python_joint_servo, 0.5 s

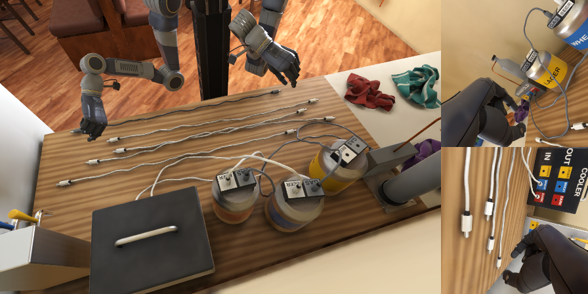R joints 55 13 17 108 35 -82 -115, 333 -577 99, 28 -73 -62, 87 46 -15, 13, tips 15 27 125, 15 66 126, 6 44 74, -10 40 66, -21 39 59. L joints -47 23 -3 120 -72 -108 16, 409 128 222, 25 50 -83, -87 -26 -42, 12, tips 15 -28 124, 15 -66 125, 7 -44 74, -10 -40 66, -21 -39 59. Torso joints 565. Base. Camera 885 -253 736, -50 15 -85, 28 96 0
right.servo_j([0.957, 0.220, 0.297, 1.891, 0.619, -1.426, -2.002])
right.gripper.move(0.013)
right.move_thumb(0.015, 0.027, 0.125)
right.move_index(0.015, 0.066, 0.126)
right.move_middle(0.006, 0.044, 0.074)
right.move_ring(-0.010, 0.040, 0.066)
right.move_little(-0.021, 0.039, 0.059)
left.servo_j([-0.827, 0.399, -0.049, 2.089, -1.263, -1.893, 0.278])
left.gripper.move(0.012)
left.move_thumb(0.015, -0.028, 0.124)
left.move_index(0.015, -0.066, 0.125)
left.move_middle(0.007, -0.044, 0.074)
left.move_ring(-0.010, -0.040, 0.066)
left.move_little(-0.021, -0.039, 0.059)
torso.move(0.565)
base.move(0.000, 0.000, 0.000)

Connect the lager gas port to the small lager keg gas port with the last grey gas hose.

right.servo_j([1.054, 0.230, 0.401, 1.855, 0.627, -1.376, -1.948])
right.gripper.move(0.012)
right.move_index(0.014, 0.066, 0.125)
right.move_ring(-0.010, 0.041, 0.066)
left.servo_j([-0.917, 0.038, -0.137, 2.267, -1.307, -2.001, 0.248])
left.move_thumb(0.015, -0.027, 0.124)
